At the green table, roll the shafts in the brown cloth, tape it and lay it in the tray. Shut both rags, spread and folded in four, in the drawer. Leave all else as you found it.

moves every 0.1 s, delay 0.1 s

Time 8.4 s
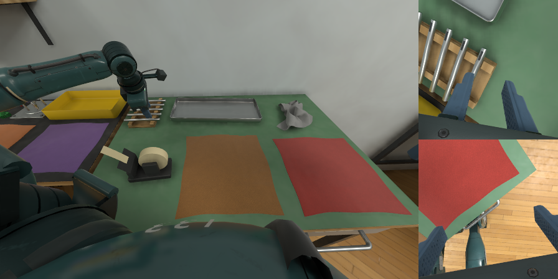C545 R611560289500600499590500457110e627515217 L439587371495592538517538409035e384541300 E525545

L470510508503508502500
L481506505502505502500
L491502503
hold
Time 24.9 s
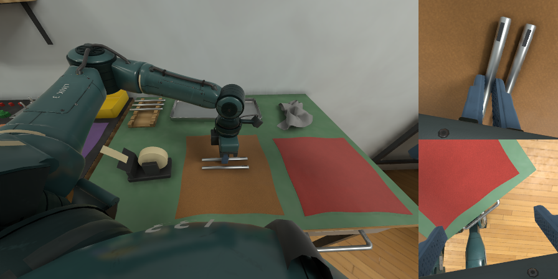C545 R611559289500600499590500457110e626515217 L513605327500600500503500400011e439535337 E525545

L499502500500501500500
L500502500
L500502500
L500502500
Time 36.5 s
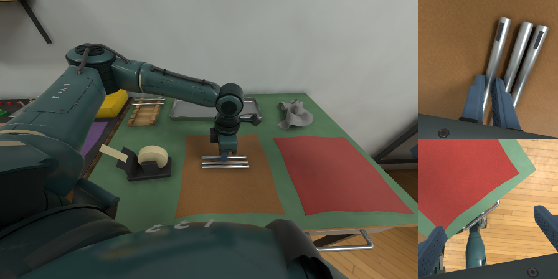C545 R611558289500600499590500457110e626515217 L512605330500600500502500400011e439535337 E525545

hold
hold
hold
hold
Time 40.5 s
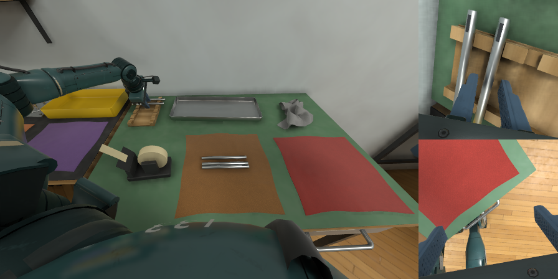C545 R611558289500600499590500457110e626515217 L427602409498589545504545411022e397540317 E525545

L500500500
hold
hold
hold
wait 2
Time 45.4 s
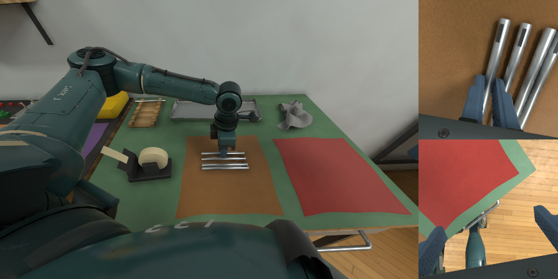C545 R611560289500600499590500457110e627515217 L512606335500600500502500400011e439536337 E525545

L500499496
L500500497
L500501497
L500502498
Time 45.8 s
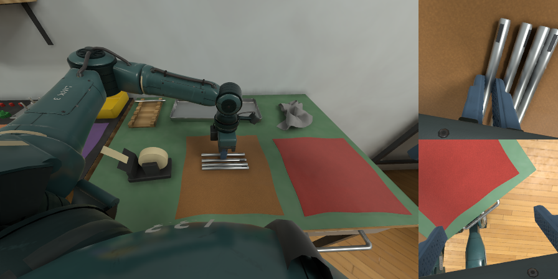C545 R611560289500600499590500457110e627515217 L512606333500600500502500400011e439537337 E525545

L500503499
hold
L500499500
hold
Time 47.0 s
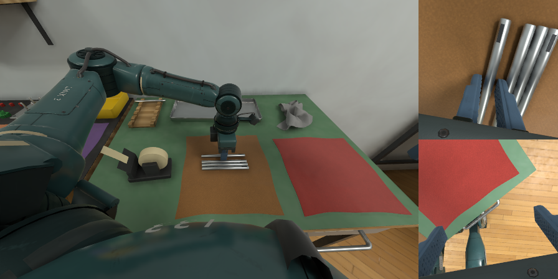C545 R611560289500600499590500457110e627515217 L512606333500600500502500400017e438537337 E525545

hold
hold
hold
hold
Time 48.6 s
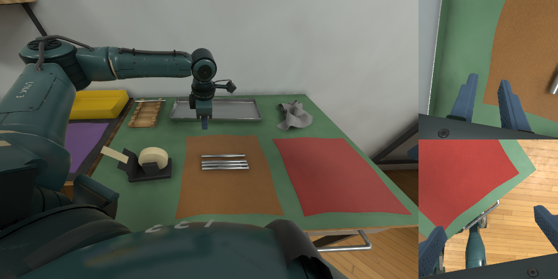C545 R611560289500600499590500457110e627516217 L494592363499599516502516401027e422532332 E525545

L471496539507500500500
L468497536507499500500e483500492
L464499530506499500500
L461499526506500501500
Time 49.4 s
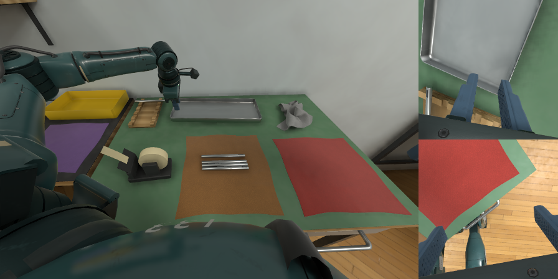C545 R611560289500600499590500457110e627516217 L463591390499594533503533406027e405535324 E525545

L458501524506499500500e485503489
L458501524506499500500e487500489
L459500524506500501500
L459500524505500501500
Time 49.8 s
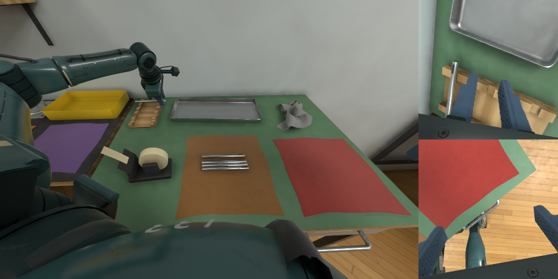C545 R611559289500600499590500457110e627516217 L445590401498591541504541409027e399536319 E525545

L460503524505499500500
L464508525506499500500
L476519525
L488528523
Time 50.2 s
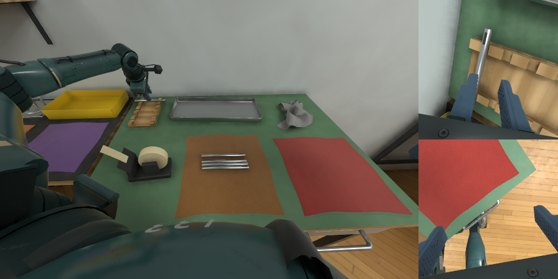C545 R611559289500600499590500457110e627515217 L429593412498588548504548412027e399538319 E525545

L496526516
L499518510
L501508504
hold
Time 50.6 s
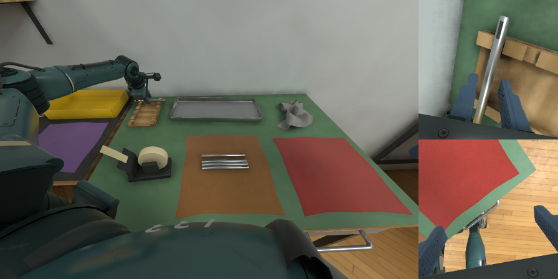C545 R611559289500600499590500457110e626515217 L426602418497588548504548413027e403541322 E525545

L501500500
hold
L500500500500500500473
hold
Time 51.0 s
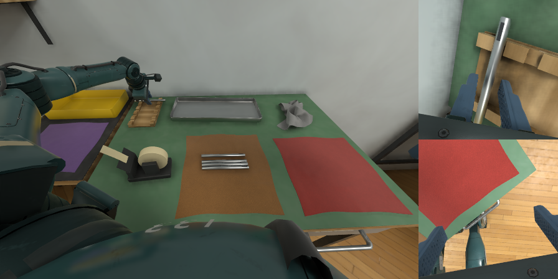C545 R611559289500600499590500457110e626515217 L427602418497588548504548413025e403541322 E525545

hold
hold
hold
hold
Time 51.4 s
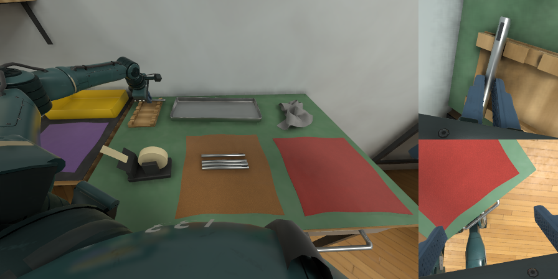C545 R611559289500600499590500457110e626515217 L427602418497588548504548413011e403541322 E525545

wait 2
L500494499
L501487497
L503475494
L507468489e493489495
L517476481498500500500e494490495
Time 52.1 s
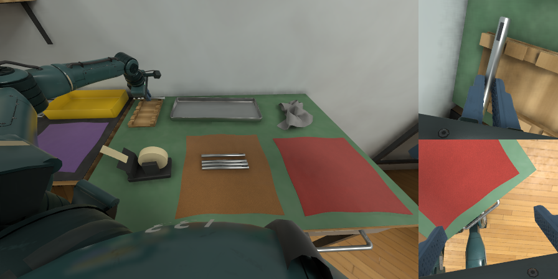C545 R611559289500600499590499457110e627515217 L428595416497588548504548413011e400538320 E525545

L528489474496500500500e496493496
L533498471494501500500
L534501471494501499500
L534502471495500499500
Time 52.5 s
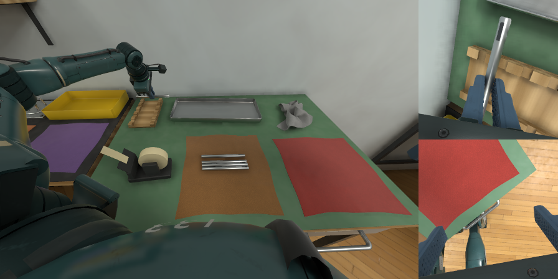C545 R611560289500600499590500457110e627516217 L439591405498590543504543410011e399537319 E525545

L535502471495500500500
L535501471495501500500
L534501471495501500500
L534502470495501499500e508494506
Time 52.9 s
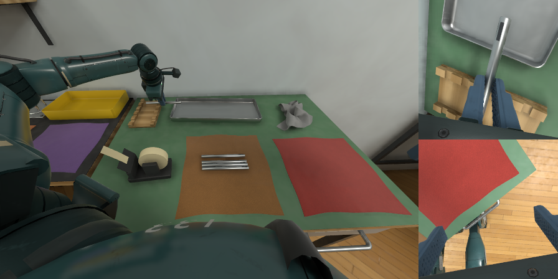C545 R611560289500600499590499457110e627516217 L454592392498593537503537407011e401536321 E525545

L534502470495500499500
L535501471495500500500
L534501471494501500500
L534501471494501500500
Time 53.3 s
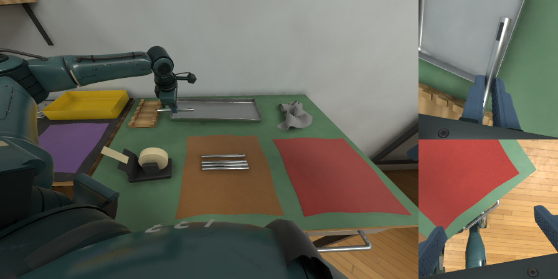C545 R611560289500600499590499457110e627516217 L469593379499596530503530405011e407535325 E525545

L534501470495501499500
L534502471495500499500e518494510
L534502471495500500500
L534502470494501500500
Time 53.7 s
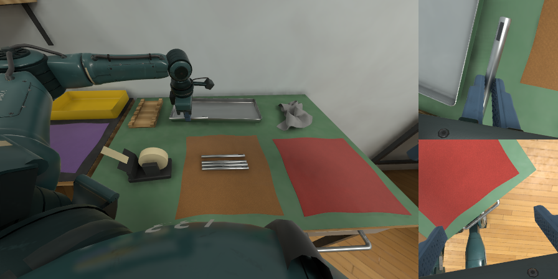C545 R611560289500600499590499457110e627516217 L484593367500598522503522402011e415532329 E525545

L533504470492501500500
L534505470492500499500
L534505470492500499500
L534504469492500500500e528498509
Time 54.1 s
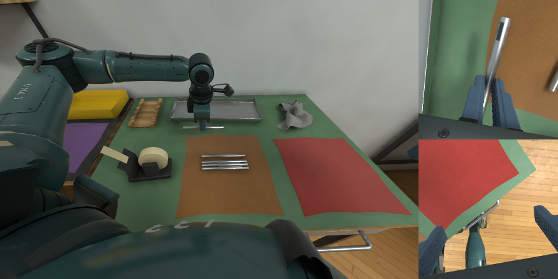C545 R611560289500600499590499457110e627515217 L498595353500599511502511401011e427533334 E525545

L532506471493500500500e530499508
L526514476494500500500e523504506
L518522482496500499500
L509522489498500499500
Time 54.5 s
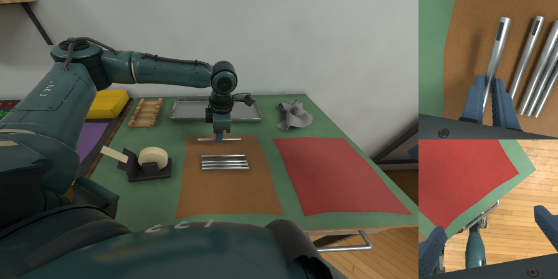C545 R611559289500600499590500457110e626515217 L511599342500600501502501400011e437534337 E525545

L503516496
L501508499
L500502500
hold
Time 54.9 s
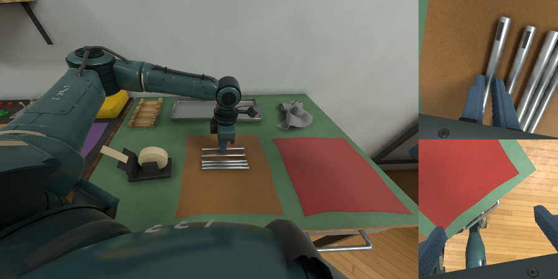C545 R611559289500600499590500457110e626515217 L512605340500600500502500400011e438536337 E525545

hold
L499500500
L499501499
L500501497499500501500
L500501497
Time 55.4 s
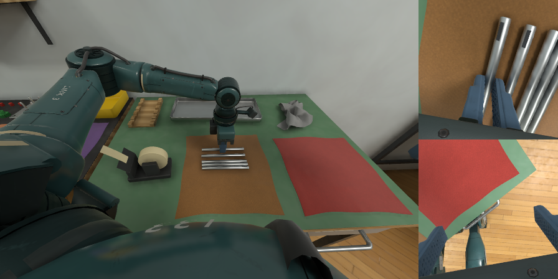C545 R611559289500600499590499457110e627515217 L512605339500600500502500400011e438536337 E525545

L500500497
L499500496
L500500496
L500501496
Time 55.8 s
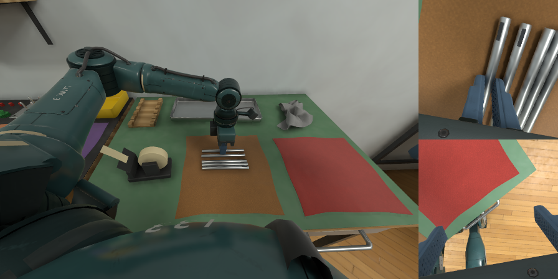C545 R611559289500600499590500457110e626515217 L512605338500600500502500400011e438536337 E525545

L500501496
L500500501
hold
L500500501
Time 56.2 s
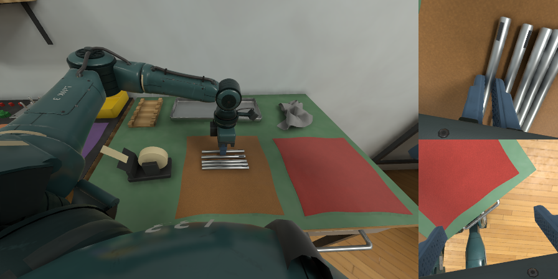C545 R611559289500600499590500457110e626515217 L512605338500600499502499400011e438537337 E525545

hold
hold
hold
L500501500500500500510
L500501500500500500506
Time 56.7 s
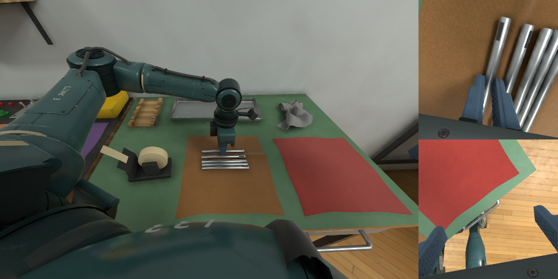C545 R611559289500600499590500457110e626515217 L512606338500600500502500400013e438537337 E525545

hold
hold
hold
hold
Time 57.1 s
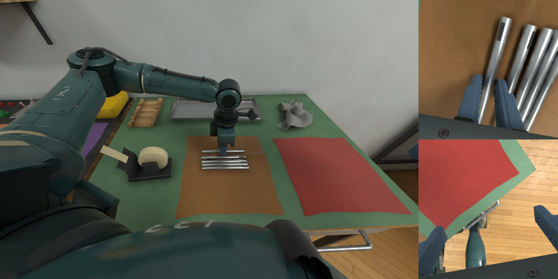C545 R611559289500600499590500457110e626515217 L512606338500600500502500400017e438537337 E525545

hold
hold
L500493500
L500485501500500500503
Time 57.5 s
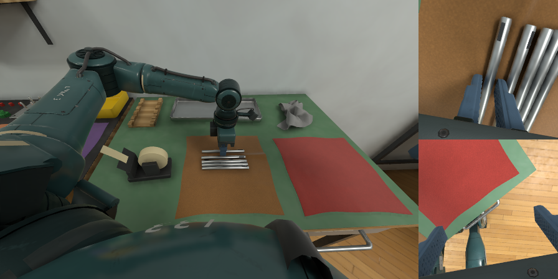C545 R611559289500600499590500457110e626515217 L512605338500600500502500400017e438536337 E525545

L502475503500499500500
L504470505500496499504
L505475507500490500500
L506485510500485500506
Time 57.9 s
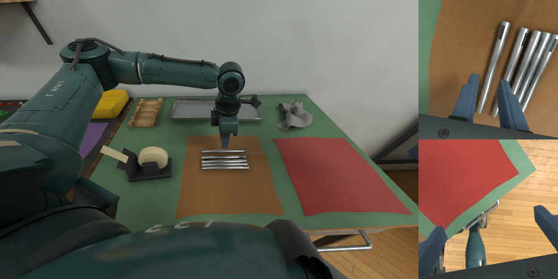C545 R611559289500600499590500457110e627515217 L513594340500600500510500400024e439532337 E525545

L508491511500484500500
L508492513500483500505
L509493513500483500500e510493500
L509493514500483500506
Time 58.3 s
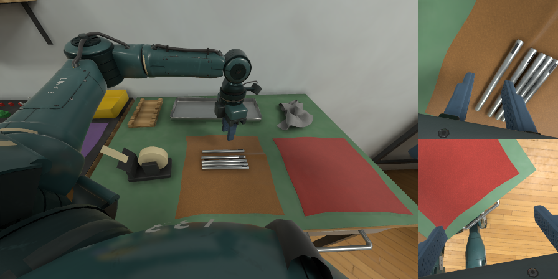C545 R611559289500600499590499457110e626515217 L517590345500600499534499406035e443530337 E525545

L509493514501483500500
L509493513500482500505
L509493513500483500500
L509493514500483500506
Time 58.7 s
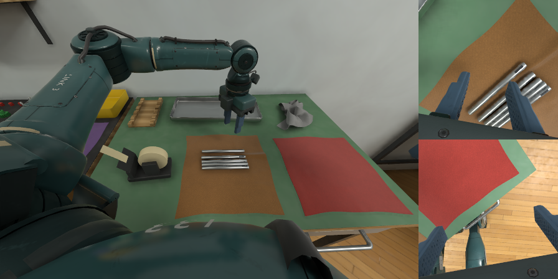C545 R611559289500600499590499457110e626515217 L521587351500600500558500418046e447528337 E525545

L509493514501483500500
L509493514501483499505
L509492513500483499500
L509493513500483500505
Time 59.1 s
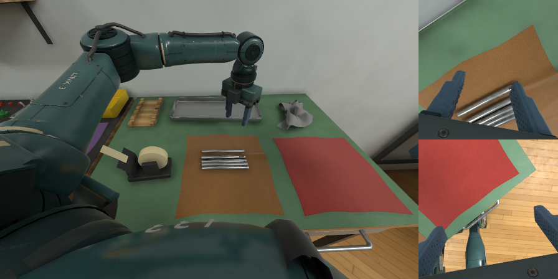C545 R611559289500600499590499457110e626515217 L525584357500600500577500436057e452527337 E525545

L509493513500484500500
L508494512500485500500e512494498
L506495509500488500500
L503497506500492500500
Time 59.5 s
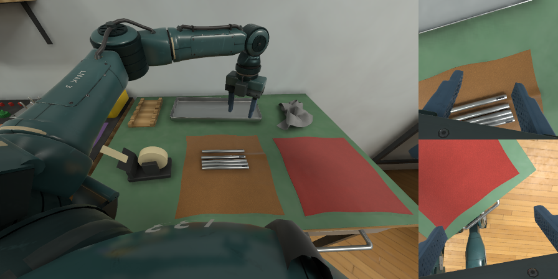C545 R611559289500600499590499457110e626515217 L528581362500600500589500454062e458526336 E525545

L501499503
L500500501501499500503
hold
hold
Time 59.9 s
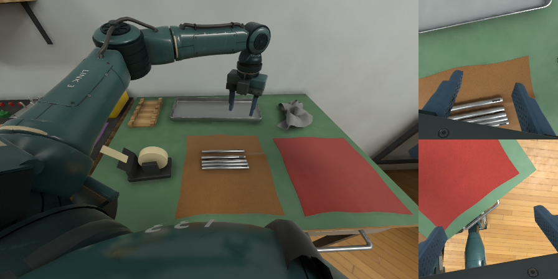C545 R611559289500600499590500457110e626515217 L528581363500600500590500457065e458526336 E525545

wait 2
B500499504
B499494514
B498488529
B497483544
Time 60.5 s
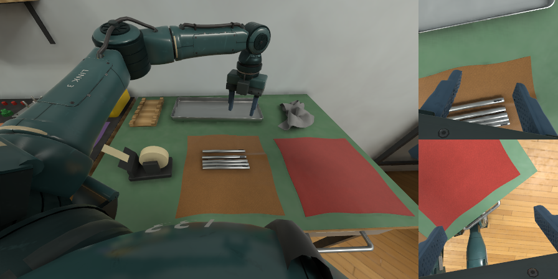C545 R611559289500600499590499457110e627515218 L528581363500600500590500457065e457526335 E525545

B497478557
L500500500 B497475565
B497473570
B497472572
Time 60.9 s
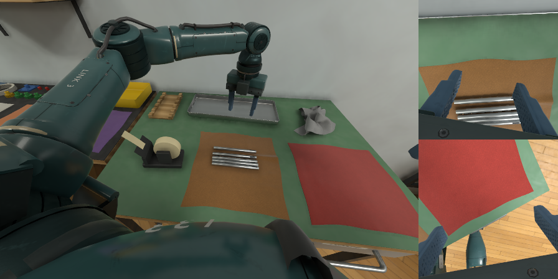C545 R611559289500600499590499457110e628515220 L528581363500600500590500457065e456526334 E525545

B497473569
B497476562
B498480553
B498484541
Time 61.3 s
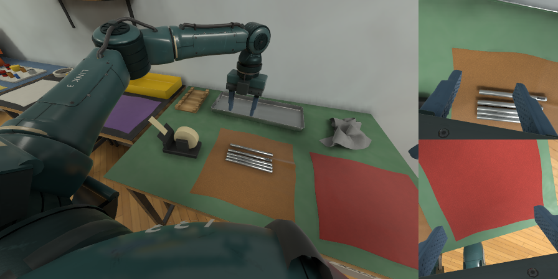C545 R611559289500600499590499457110e627515219 L528581363500600500590500457065e457526335 E525545

B499490526
B499496510
hold
hold
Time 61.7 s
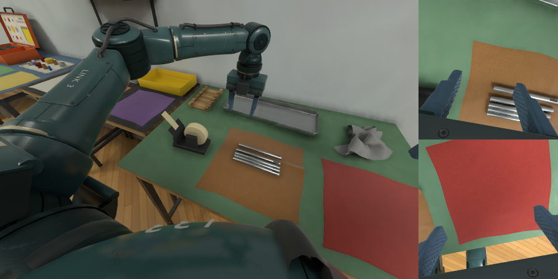C545 R611559289500600499590499457110e626515217 L528581363500600500590500457065e458526336 E525545

hold
hold
E498500
E481503
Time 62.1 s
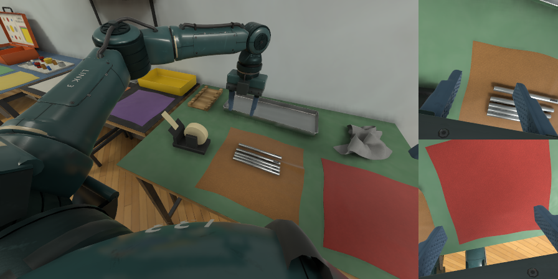C545 R611559289500600499590500457110e627515217 L528581363500600500590500457065e458526336 E525545

E453509
E425515
E412518
E421516
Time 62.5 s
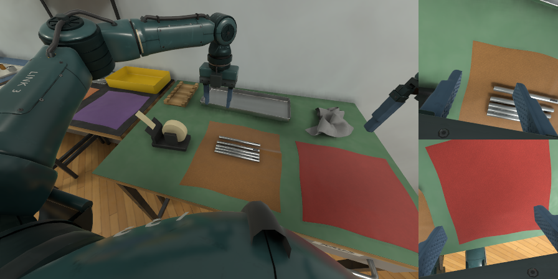C548 R593558316500600499598500481110e626514250 L494580366500600500598500481065e433525323 E510548

E449510
hold
hold
hold
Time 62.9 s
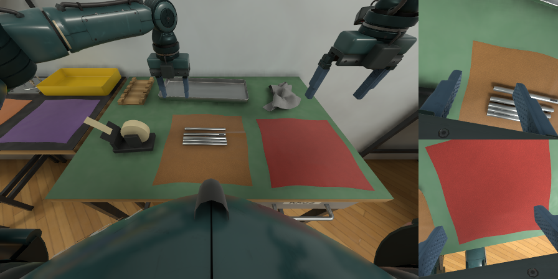C549 R577558331500600499600500498110e621514272 L471580363500600500600500499065e418524310 E500550

hold
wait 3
R498500500500500501500
R494501501500501502500
R488501502500503504500
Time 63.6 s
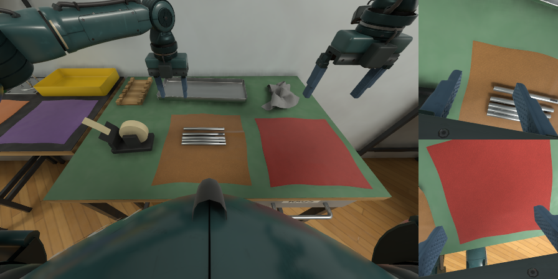C550 R576558332499600499600501498110e621514273 L470580363500600500600500499065e418524310 E500550

R482501503500505507500
R476501503499506510500e496497504
R470500504499507512500e495495505
R464498504498510514500e495496506
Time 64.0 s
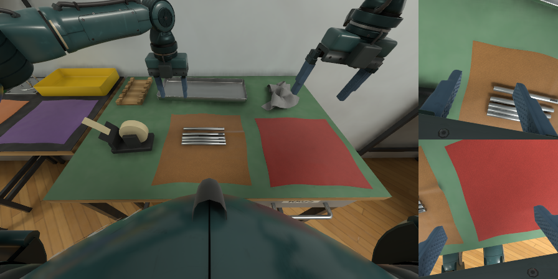C550 R566558333486599499598514489110e619513275 L470579363500600500600500499065e418524310 E500550

R459497504497512517500e494498508
R454495505495514519500e493498508
R450492506493516521500e492498510
R446488506491519522500e491496510
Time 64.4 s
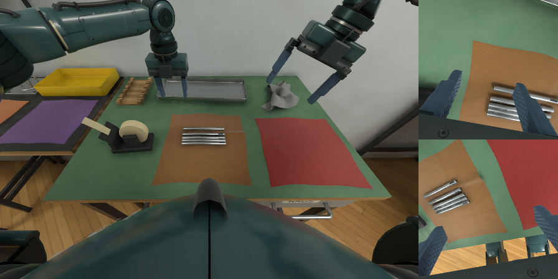C550 R546556336459591498587538468110e616512279 L470579363500600500600500499065e418524310 E500550

R444484508488522524500e490497511
R443480510485524526500e490499512
R443476513481526527500e489499513
R445472516477528528500e487498513
